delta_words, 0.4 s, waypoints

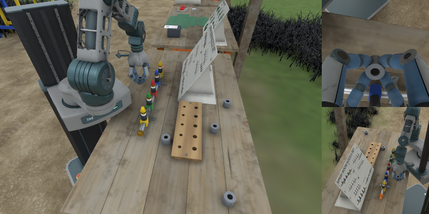R -120 523 856, 0 100 0, 71 0 70, 28, tips 0 -24 156, 23 0 157, 0 23 157, -23 0 157. Base. Camera 588, -1 65 76, 100 2 0

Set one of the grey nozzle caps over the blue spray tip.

R right 40 up 83 near 1 ccw 34 close 14t500512495i480500490m500480490r520500490 B500500500
